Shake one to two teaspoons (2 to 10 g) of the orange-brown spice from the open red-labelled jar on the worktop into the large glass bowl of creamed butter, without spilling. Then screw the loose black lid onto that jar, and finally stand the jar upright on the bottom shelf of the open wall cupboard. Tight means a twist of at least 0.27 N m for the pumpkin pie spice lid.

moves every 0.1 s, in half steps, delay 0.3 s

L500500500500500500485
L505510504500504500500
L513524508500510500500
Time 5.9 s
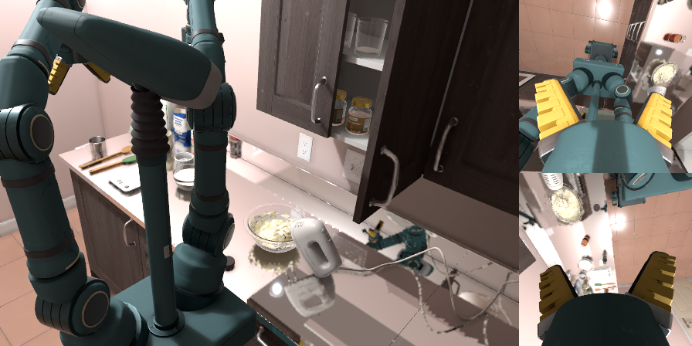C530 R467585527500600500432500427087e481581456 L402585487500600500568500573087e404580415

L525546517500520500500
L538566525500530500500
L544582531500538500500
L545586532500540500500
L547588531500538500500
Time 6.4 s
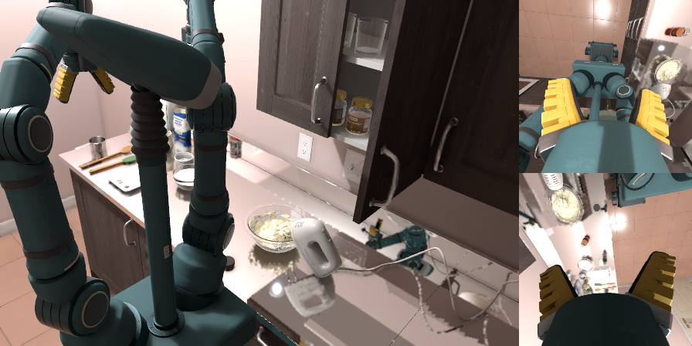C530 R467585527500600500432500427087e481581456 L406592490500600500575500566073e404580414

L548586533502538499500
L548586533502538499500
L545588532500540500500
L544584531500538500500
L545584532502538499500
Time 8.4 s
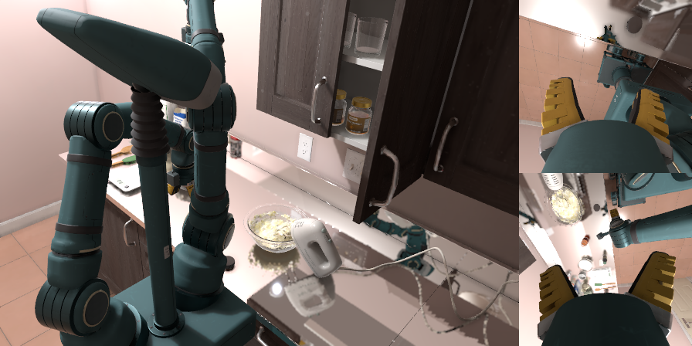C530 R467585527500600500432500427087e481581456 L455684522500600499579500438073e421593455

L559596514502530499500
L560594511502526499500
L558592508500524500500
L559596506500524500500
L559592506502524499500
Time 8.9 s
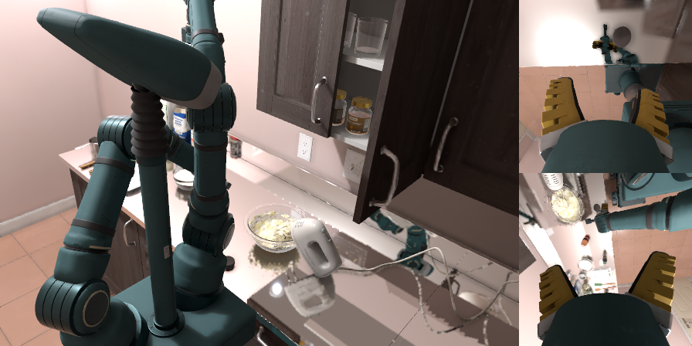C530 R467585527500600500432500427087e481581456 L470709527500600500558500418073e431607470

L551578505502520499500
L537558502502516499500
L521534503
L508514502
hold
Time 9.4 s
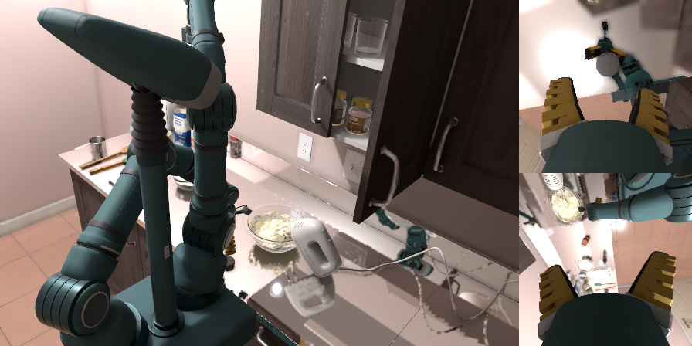C530 R467585527500600500432500427087e481581456 L484731529500600499540500408073e442624481

hold
L500512500
L501528502500502500500
L502544503
L503546505501500502500
L502544503
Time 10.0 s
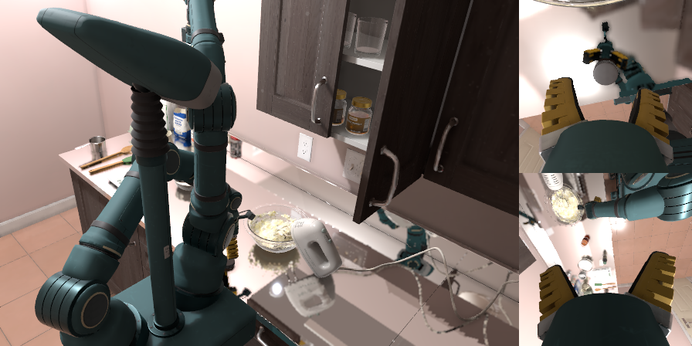C530 R467585527500600500432500427087e481581456 L486735529500600500538500408073e445628482

L500536500
L498530501
L500526500
L500516500
hold
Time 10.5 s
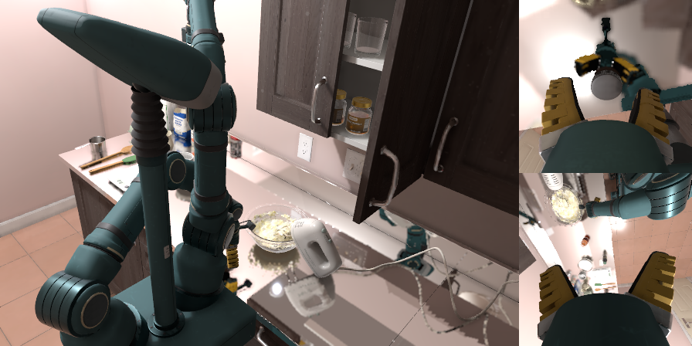C530 R467585527500600500432500427087e481581456 L486746530499600500537500407073e448636485

L500500500
L500500500500500500460
L500500500500500500460
L500500500500500500460
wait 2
L500500500500500500460
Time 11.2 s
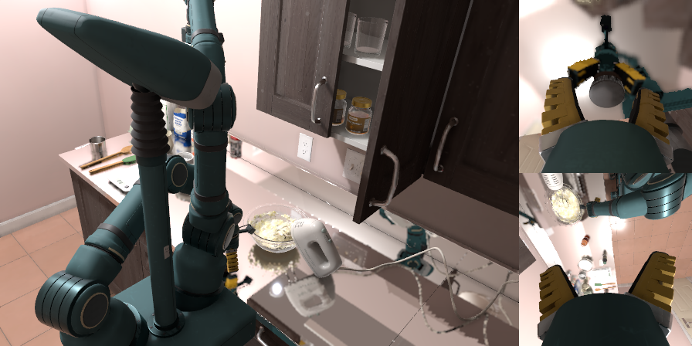C530 R467585527500600500432500427087e481581456 L486749530499600500538501407073e448639486

L500500500500500500460
L500502500500500500490
L500502500500500500490
L500502500500500500490
hold
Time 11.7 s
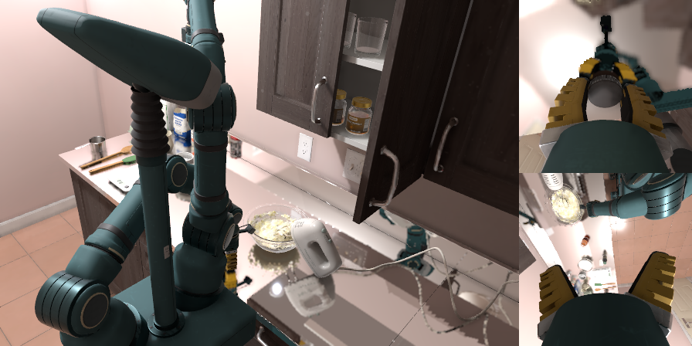C530 R467585527500600500432500427087e481581456 L486749530500600500538500407045e448639486

hold
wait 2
L493484500500496500500
L484462501500490500500
L473432503500484500500
R500502500 L463412503500478500500e469428475
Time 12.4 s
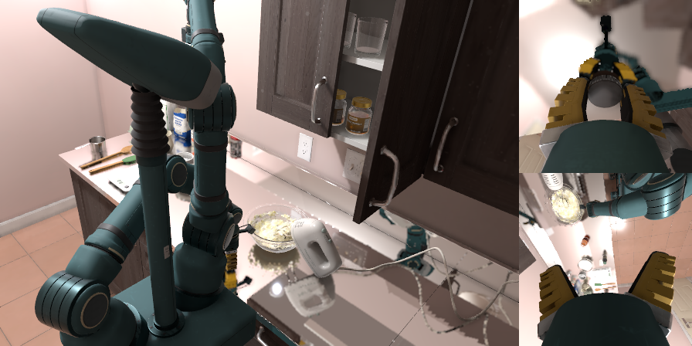C530 R467585527500600500432500427087e481581456 L486749530500600500537500407045e448639486

R503516508500494500500 L451404501499470498500e466422470
R508534519501484502500 L443414501499466498500e461430470
R516560535499474503500 L436426501498462501500
R521580543501468504500 L437442499498462501500
R524592551501462504500 L434454498500460500500
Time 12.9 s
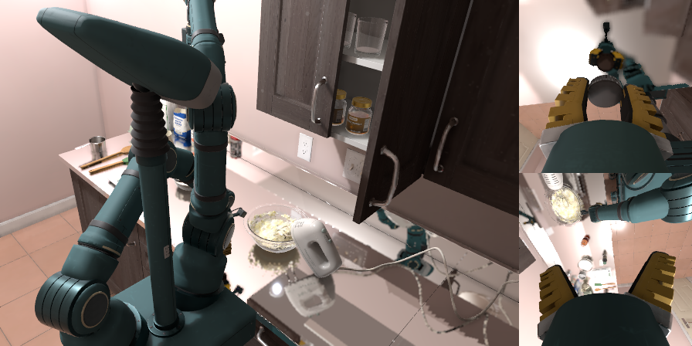C530 R467586527500600500433500426087e481581456 L478732530500600500552500415045e442624481

R524592551502460503500e527502516 L433462496500462500500
R524592551502460503500e523500523 L433468496498462501500
R521592551502462503500e522500526 L433472496498462501500
R524594551502460503500 L433474496500460500500
R524594551502460503500 L433476496500460500500
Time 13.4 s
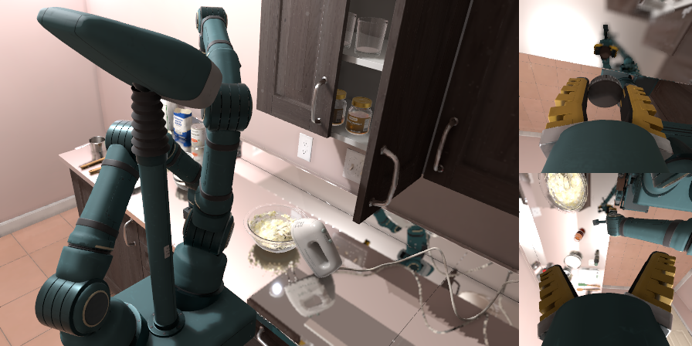C530 R472606538497600500457498410087e489581459 L462717529500600501578500437045e432611474

R520594552503462501500 L436476497500462500500
R516598554503462498500 L434476498500462500500
R515600555504462495500 L431476497498462501500
R510600556504464492500 L433476496498460501500
R506598556506466487500 L435476495500462500500
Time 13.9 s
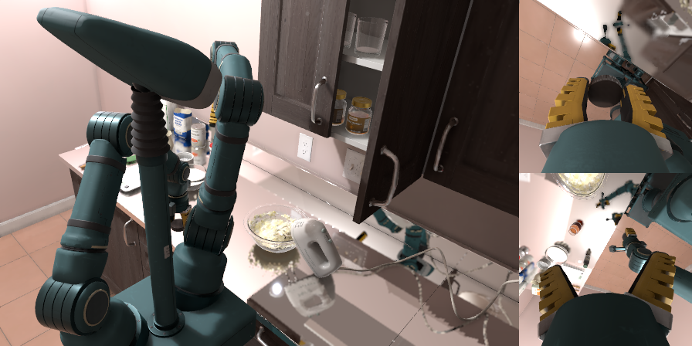C530 R477630552494600499491498400087e495581469 L445710528500600500595500467045e425604469

R501600557508466483500 L432474495500462500500
R495594554510470479500 L433476496500462500500
R487592554512474475500 L435476495500462500500
R481584548515478471500 L436476497500462500500
R476580547517480467500 L433476496498462501500
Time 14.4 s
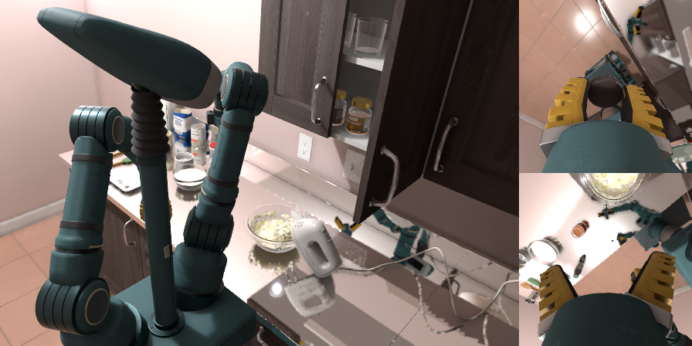C530 R480657566503600501523501403087e497583487 L427704527500600500600500502045e418599464

R472574545516484466500 L433476496498460501500
R470570541517488465500 L433476496500460500500
R471564536519490466500 L433476496500462500500
R472562533519490466500 L433474496500462500500
R471562529520490465500e471548584 L433474496500462500500
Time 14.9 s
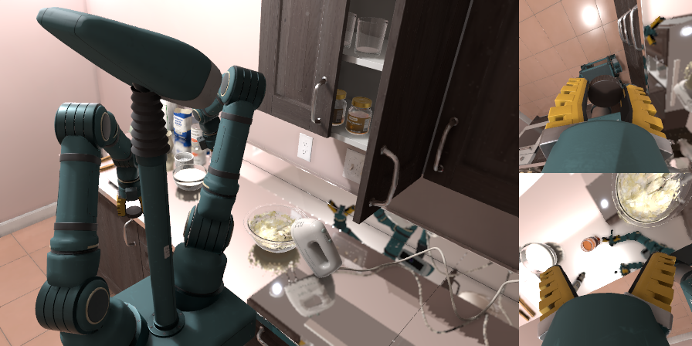C530 R475679578527595515543502410087e495588507 L410697526500600500593500536045e412596459

R472562526520490465500 L433476496500462500500
R473560520520492465500 L433476496498462501500
R473558513521492467500 L435476495498462501500
R474556508523492466500 L435476495500462500500
R476554504523492466500 L437478496500464500500
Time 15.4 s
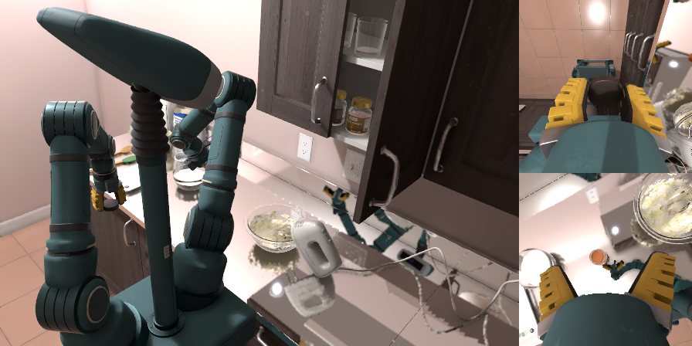C530 R467695586551580532552501414087e488599528 L393691525501600501576499565045e407594456

R477554498522494469500 L450482497500472500500
R477554494522494469500 L466488499501480502500
R479550490522494469500 L484494498501490502500
R480550487522494469500e433584540
R481550489522494469500
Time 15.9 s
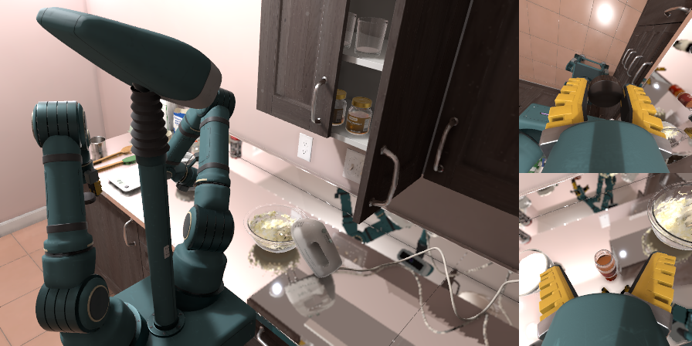C530 R461710588569554549558501418087e473615545 L376685523501600500551500586045e403594455

R481550489521494470500 L501500502
R483540492518496476500
R487528492512498482500e450548504
R495512496506498491500e470522498 L500500500
hold
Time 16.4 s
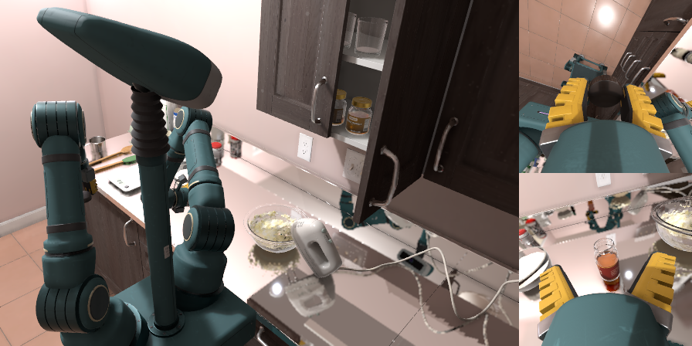C530 R456723585576522560562500422087e455636554 L375684523500600501547500588045e403594455

R500500500500500500500
hold
R501502502502500499500
R512514511504500495500e488512500
R526526521506500491500e476526499
R536538533508500490500
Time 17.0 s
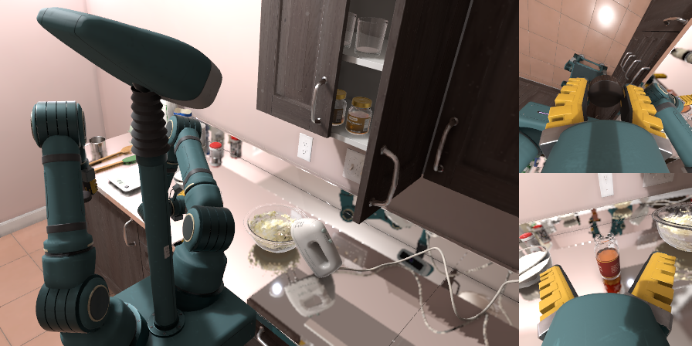C530 R454727584577512563563500422087e448642554 L374684523500600501547500588045e403594455

R542542539509500489500
R544534538508502490500
R541520533
R535510527502500499500
R529506522
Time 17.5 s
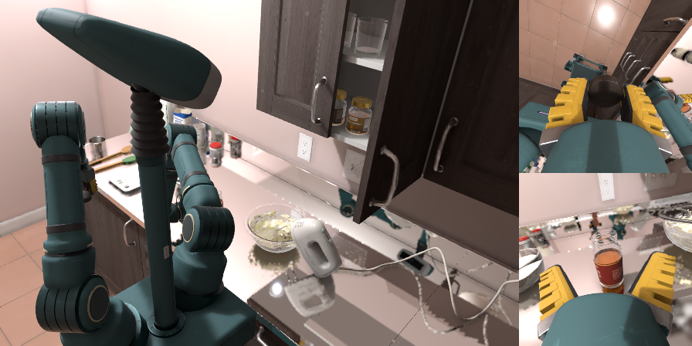C530 R462735591578502563563500422087e445653556 L374684523500600501547500588045e403594455

R518502512
hold
hold
R500500500500500500460
R500500500500500500460
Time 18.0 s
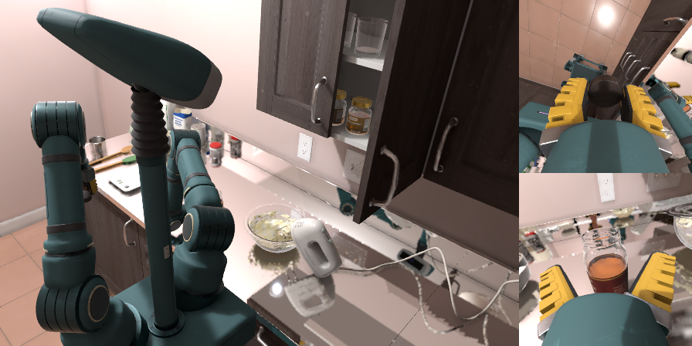C530 R469737597578500562562500422087e448655557 L375684523500600501547500588045e403594455

R500500500500500500460
hold
R498500501500500500460
R500500500500500500460
R500500500500500500490
R500500500500500500490
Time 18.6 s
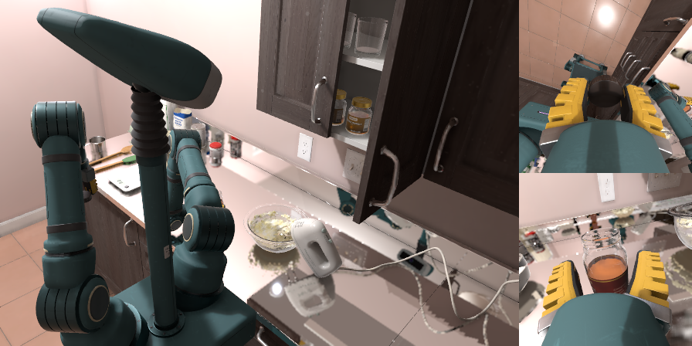C530 R469737597578500563563500422060e448654557 L374684523500600501547500588045e403594455

R500500500500500500490
hold
hold
hold
hold
